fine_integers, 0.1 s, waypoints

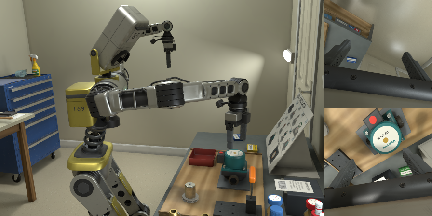R 548 -219 185, 0 -1 -100, 61 79 -1, 100. L 311 448 404, 0 0 -100, 0 100 0, 110. Base. Camera 287 -1325 615, -1 97 -25, 100 0 -4
54793,-21947,18508,10162,29705,-117,9968,31131,44823,40368,27,-31414,8,11000,0,0,0

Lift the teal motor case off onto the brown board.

54829,-18972,15071,4989,31001,-54,9968,31127,44790,40388,26,-31417,11,11000,-13,-5,-1
